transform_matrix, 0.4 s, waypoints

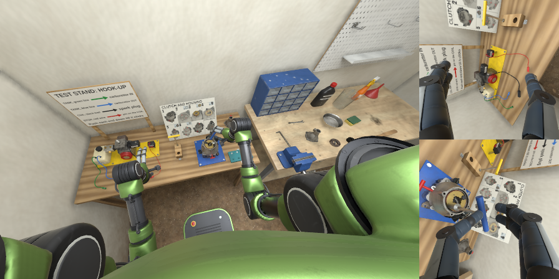R 559 -142 1126, 57 57 -59, 42 41 81, 21, tips 0 -20 145, 12 19 147, -12 19 147. L 447 247 1147, 76 5 -64, -64 -4 -76, 126, tips 0 75 145, 12 -74 147, -12 -74 147. Base. Head -12 58. Camera 100 -14 1834, 52 -11 -85, -21 -98 0
right matrix: -0.706 0.422 0.568 0.559 0.708 0.414 0.572 -0.142 0.006 0.806 -0.592 1.126; gripper: 0.021; thumb: 0.000 -0.020 0.145; index: 0.012 0.019 0.147; middle: -0.012 0.019 0.147
left matrix: 0.069 -0.643 0.763 0.447 -0.998 -0.045 0.052 0.247 0.001 -0.765 -0.645 1.147; gripper: 0.126; thumb: 0.000 0.075 0.145; index: 0.012 -0.074 0.147; middle: -0.012 -0.074 0.147
base: 0.000 0.000 0.000
head: -0.208 1.014

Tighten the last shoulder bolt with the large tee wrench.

right matrix: -0.745 0.399 0.535 0.565 0.667 0.437 0.603 -0.136 0.007 0.806 -0.591 1.103; gripper: 0.008; thumb: 0.000 -0.013 0.146; index: 0.012 0.011 0.147; middle: -0.012 0.011 0.147
left matrix: 0.069 -0.643 0.763 0.447 -0.998 -0.045 0.052 0.247 0.000 -0.765 -0.644 1.147
